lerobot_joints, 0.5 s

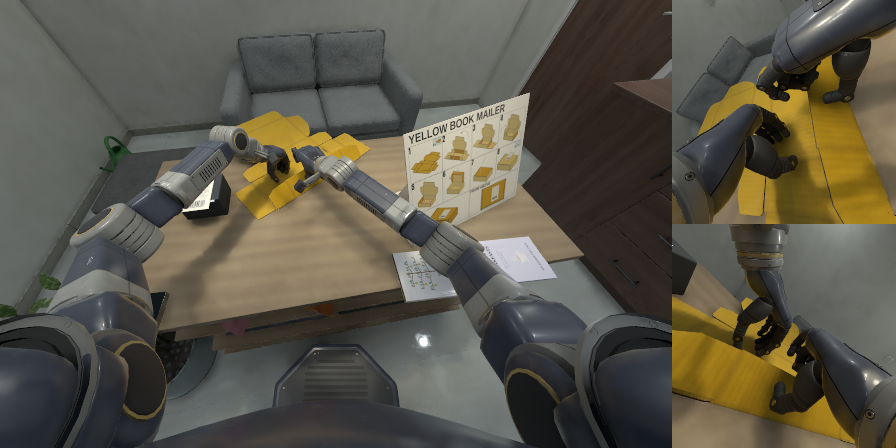R joints 1 57 -61 54 30 -25 18, 689 115 42, 41 29 -86, 70 51 50, 29, tips 16 17 106, 16 78 108, 6 44 75, -10 40 66, -22 39 60. L joints 31 71 -76 52 74 -50 -12, 692 191 19, 3 -2 -100, -88 47 -4, 31, tips 16 -24 125, 21 -70 126, 4 -70 125, -12 -71 122, -28 -72 109. Torso joints 500. Base. Head 0 54. Camera 106 0 551, 58 0 -82, 0 -100 0
{"right_j1.pos": 1.3, "right_j2.pos": 56.8, "right_j3.pos": -60.6, "right_j4.pos": 54.1, "right_j5.pos": 29.7, "right_j6.pos": -24.6, "right_j7.pos": 18.5, "right_grip.pos": 30, "right_thumb_x.pos": 16.0, "right_thumb_y.pos": 17.0, "right_thumb_z.pos": 106.5, "right_index_x.pos": 15.9, "right_index_y.pos": 77.6, "right_index_z.pos": 107.6, "right_middle_x.pos": 6.1, "right_middle_y.pos": 43.7, "right_middle_z.pos": 74.5, "right_ring_x.pos": -9.9, "right_ring_y.pos": 40.1, "right_ring_z.pos": 66.1, "right_little_x.pos": -21.7, "right_little_y.pos": 39.1, "right_little_z.pos": 60.0, "left_j1.pos": 31.4, "left_j2.pos": 71.3, "left_j3.pos": -76.0, "left_j4.pos": 52.1, "left_j5.pos": 74.4, "left_j6.pos": -50.4, "left_j7.pos": -12.4, "left_grip.pos": 32, "left_thumb_x.pos": 15.6, "left_thumb_y.pos": -23.7, "left_thumb_z.pos": 124.5, "left_index_x.pos": 21.3, "left_index_y.pos": -70.0, "left_index_z.pos": 125.6, "left_middle_x.pos": 3.9, "left_middle_y.pos": -69.8, "left_middle_z.pos": 125.5, "left_ring_x.pos": -12.2, "left_ring_y.pos": -70.8, "left_ring_z.pos": 121.7, "left_little_x.pos": -27.8, "left_little_y.pos": -72.1, "left_little_z.pos": 109.3, "t1.pos": 500.3, "forward.pos": 0.0, "left.pos": 0.0, "turn_left.pos": 0.0, "pan.pos": 0.0, "tilt.pos": 54.5}

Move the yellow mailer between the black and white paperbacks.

{"right_j1.pos": -1.2, "right_j2.pos": 56.8, "right_j3.pos": -60.2, "right_j4.pos": 49.3, "right_j5.pos": 29.5, "right_j6.pos": -22.2, "right_j7.pos": 18.5, "right_grip.pos": 32, "right_thumb_x.pos": 17.0, "right_thumb_y.pos": 14.0, "right_thumb_z.pos": 106.5, "right_index_x.pos": 15.9, "right_index_y.pos": 77.4, "right_index_z.pos": 107.5, "right_middle_x.pos": 6.1, "right_middle_y.pos": 43.7, "right_middle_z.pos": 74.8, "right_ring_x.pos": -10.0, "right_ring_y.pos": 40.1, "right_ring_z.pos": 66.0, "right_little_x.pos": -21.5, "right_little_y.pos": 39.1, "right_little_z.pos": 60.1, "left_j1.pos": 31.1, "left_j2.pos": 69.2, "left_j3.pos": -76.1, "left_j4.pos": 50.5, "left_j5.pos": 74.0, "left_j6.pos": -48.8, "left_j7.pos": -14.0, "left_grip.pos": 41, "left_thumb_x.pos": 15.5, "left_thumb_y.pos": -15.9, "left_thumb_z.pos": 125.4, "left_index_x.pos": 21.3, "left_index_y.pos": -69.8, "left_index_z.pos": 125.6, "left_middle_x.pos": 3.9, "left_middle_y.pos": -70.0, "left_middle_z.pos": 125.5, "left_ring_x.pos": -12.2, "left_ring_y.pos": -70.9, "left_ring_z.pos": 121.7, "left_little_x.pos": -27.8, "left_little_y.pos": -72.3, "left_little_z.pos": 109.3, "t1.pos": 499.6, "forward.pos": -0.1, "left.pos": 0.0, "turn_left.pos": 0.0, "pan.pos": 0.0, "tilt.pos": 54.5}
